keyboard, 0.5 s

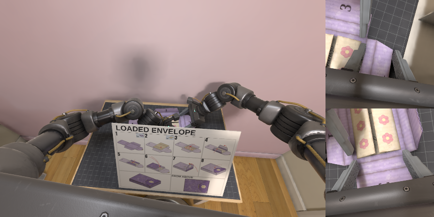R 106 656 410, -63 78 -2, -4 0 100, 86. L 71 653 323, 60 80 6, 4 4 -100, 53. Base. Camera 672, 0 80 61, 100 0 0

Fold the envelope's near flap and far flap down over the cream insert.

L> r19 w6 x1
